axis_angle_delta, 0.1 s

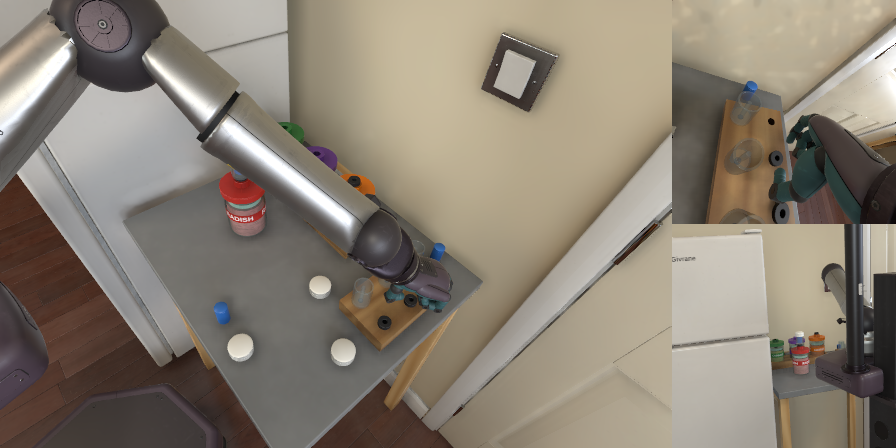R 563 -418 49, 0 0 -100, 71 -70 0, 26, tips 16 19 106, 16 75 108, 6 44 74, -10 40 66, -21 39 60. Camera 171 -468 630, 58 34 -74, 57 -82 7

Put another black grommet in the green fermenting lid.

position: 0.1 0.0 -0.5; rotation: -0.67 -0.67 -0.32 0.2; gripper: 2.6; thumb: 0.0 0.0 0.0; index: 0.0 0.0 0.0; middle: 0.0 0.0 -0.1; ring: 0.0 0.0 0.0; little: 0.0 0.0 0.0
